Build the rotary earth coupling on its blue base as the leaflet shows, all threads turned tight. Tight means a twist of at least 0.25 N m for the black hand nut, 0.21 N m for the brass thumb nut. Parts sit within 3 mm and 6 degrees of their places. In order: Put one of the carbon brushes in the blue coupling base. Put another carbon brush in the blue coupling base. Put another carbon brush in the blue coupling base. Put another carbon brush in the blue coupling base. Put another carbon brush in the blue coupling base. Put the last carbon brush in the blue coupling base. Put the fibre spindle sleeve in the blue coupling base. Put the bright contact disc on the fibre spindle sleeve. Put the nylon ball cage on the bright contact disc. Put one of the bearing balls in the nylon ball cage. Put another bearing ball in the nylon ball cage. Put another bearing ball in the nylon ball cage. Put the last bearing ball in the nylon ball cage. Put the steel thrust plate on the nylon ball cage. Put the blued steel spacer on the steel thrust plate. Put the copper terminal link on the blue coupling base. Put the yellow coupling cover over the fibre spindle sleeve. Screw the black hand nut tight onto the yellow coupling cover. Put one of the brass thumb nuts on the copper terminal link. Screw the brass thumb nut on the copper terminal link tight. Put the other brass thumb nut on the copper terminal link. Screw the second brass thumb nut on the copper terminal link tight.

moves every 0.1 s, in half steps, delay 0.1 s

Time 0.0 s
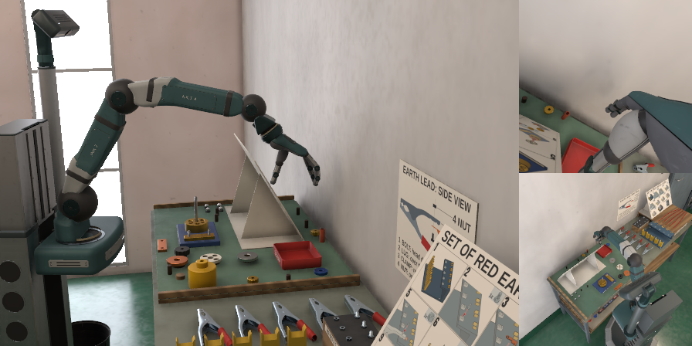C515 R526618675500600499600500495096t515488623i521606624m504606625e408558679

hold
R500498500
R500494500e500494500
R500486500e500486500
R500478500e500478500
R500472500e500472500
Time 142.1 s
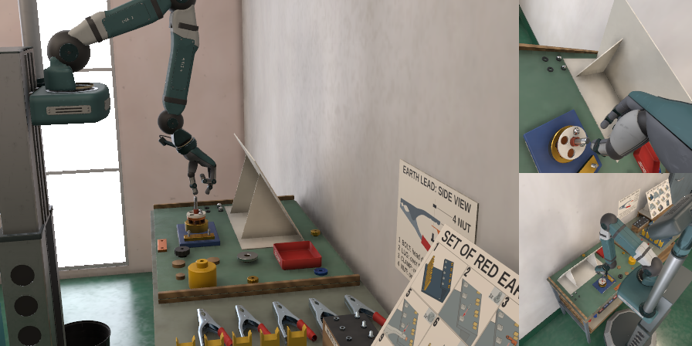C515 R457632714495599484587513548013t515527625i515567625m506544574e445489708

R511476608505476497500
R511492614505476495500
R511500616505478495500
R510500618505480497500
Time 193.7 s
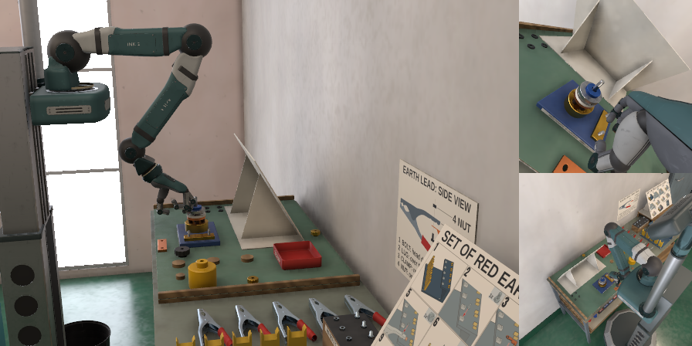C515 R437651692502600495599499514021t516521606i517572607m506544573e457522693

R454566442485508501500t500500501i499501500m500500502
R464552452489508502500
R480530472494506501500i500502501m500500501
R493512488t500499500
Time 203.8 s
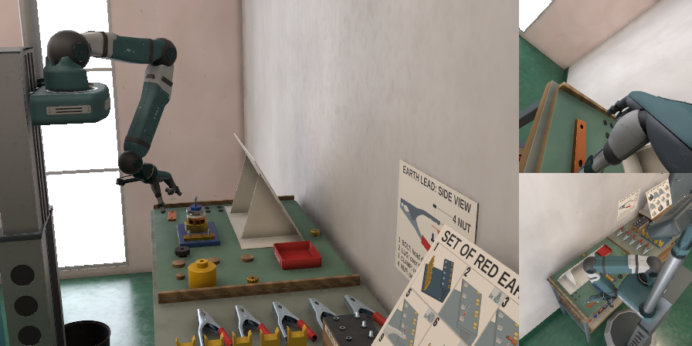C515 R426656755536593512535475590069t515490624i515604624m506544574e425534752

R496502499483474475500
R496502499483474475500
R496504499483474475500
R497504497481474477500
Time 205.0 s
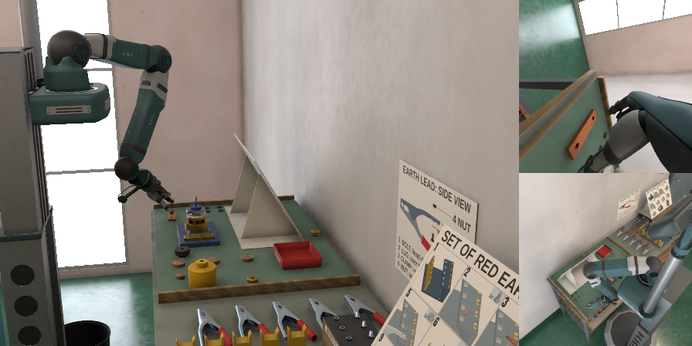C515 R426660754566575509489499599069t515490624i515604624m506544574e420539754

R500502500500500500500
R500516500
R498530500
R498536500
R498530500
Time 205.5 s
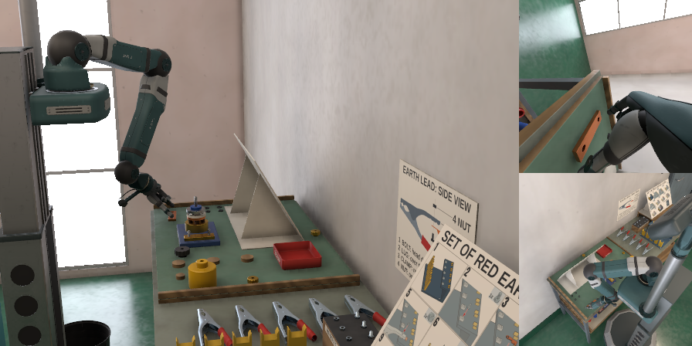C515 R426664754566575509489499599069t515490624i515604624m506544574e420542754

R498518500
hold
hold
Rt500507501i500492501
hold
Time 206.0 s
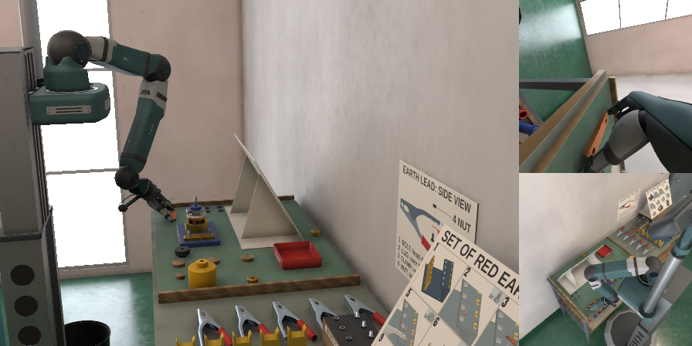C515 R426667754566575509489499599069t515490624i515604624m506544574e419546753

Rt500507501i500493501
Rt501505500
R500500500i499500500
Rt501500500
Rt501505501i500494501m500500499
Rt501510502i501488502m500500497
Rt501514502i501485502
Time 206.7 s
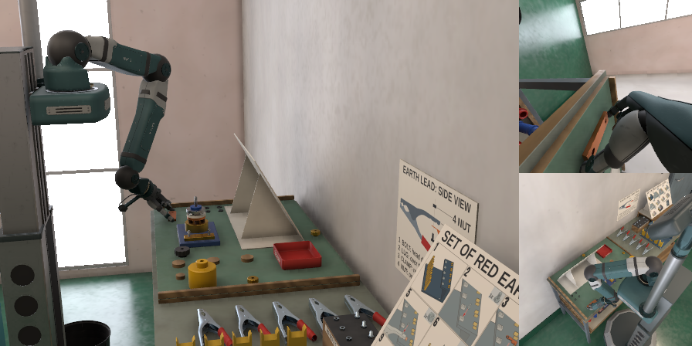C515 R426667754566575509489499599058t515497624i515596626m506544573e419546753

Rm500500497
Rt500514501m500500497
Rm500500497
Rm500500497
hold
Rm500500497
R500500500500500502500
R499500498498504508500m500500497
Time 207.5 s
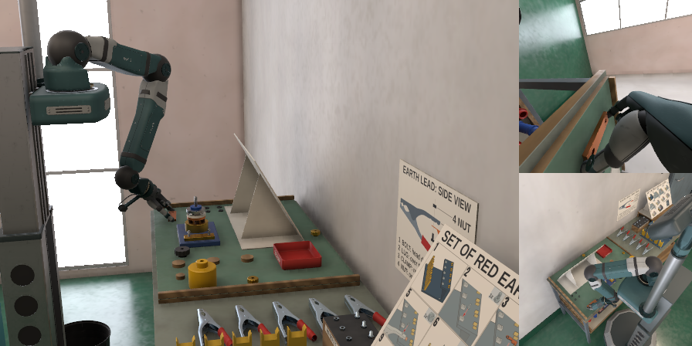C515 R426667754566575509489499599057t514497624i515595626m506544567e419546753

R497498495499510514500
R494498492499514520500m500501498
R492498490498518526500
R491498487500522527500
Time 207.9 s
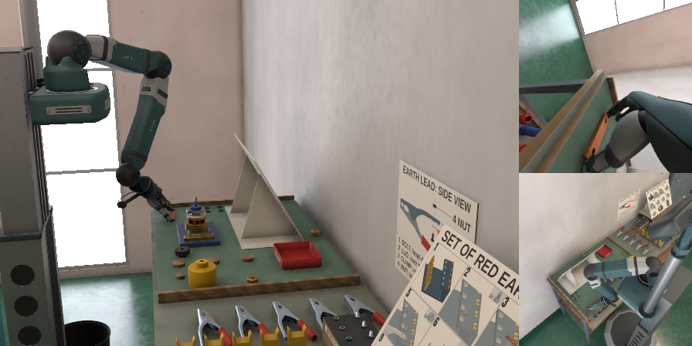C515 R425667753559581504495498600057t513498624i515596626m506544564e420543754

R491498486500524527500t503513501i501486501m500500499
R491498486502524525500
R491498487502524525500
R491500487505526524500
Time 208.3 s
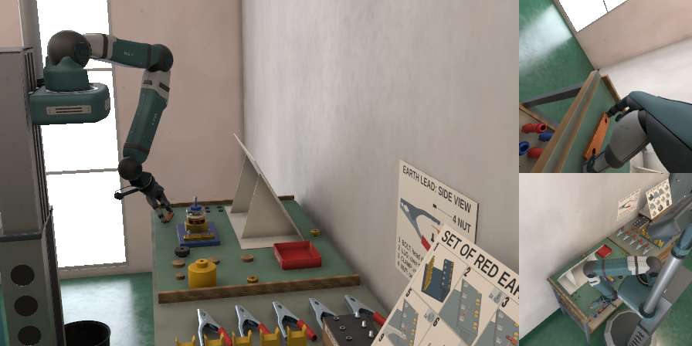C515 R422667750543590497511498599057t513498624i515596626m506545563e422538753

R493500488505526524500
R495500488505528522500
R495500488507528520500t505512502
R495500488507528520500
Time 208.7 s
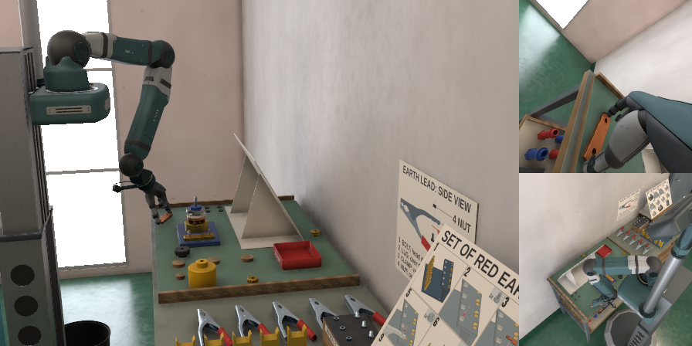C515 R420667748526596493530499595057t512498624i515596625m506545563e423535753

R496502491508526518500
R498502493507522514500
R499500494506518510500t502510501i499490501
R501500496504510507500t501503501i500496501
